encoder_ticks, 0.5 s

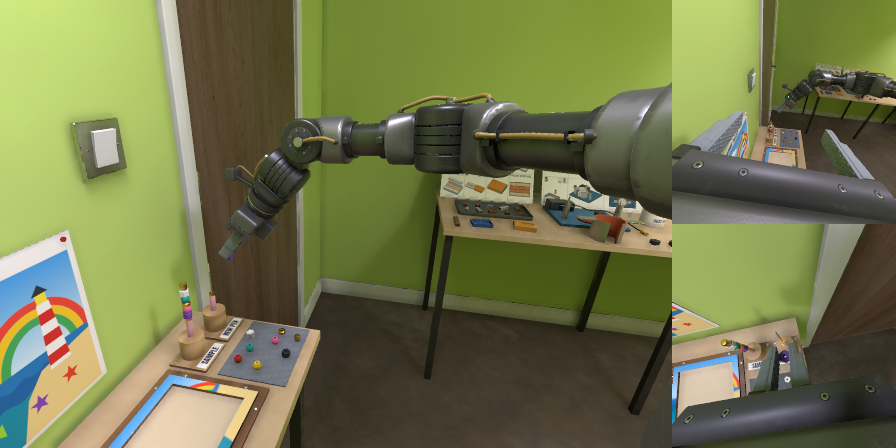R joints 82 33 -87 58 -49 -1 -97, 771 -290 195, 52 29 -80, 48 -88 0, 15. L joints 63 45 -23 123 -64 1 -89, 536 146 504, 45 -86 -24, -89 -44 -9, 110. Torso joints 789. Camera 180 79 524, 59 -71 -37, -76 -65 2
2977,2425,1060,2703,1495,2036,946,15,2763,2562,1789,3446,1322,2054,1033,110,789

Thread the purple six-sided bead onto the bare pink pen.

2980,2391,1053,2651,1498,2050,935,0,2762,2563,1790,3444,1322,2056,1031,110,789
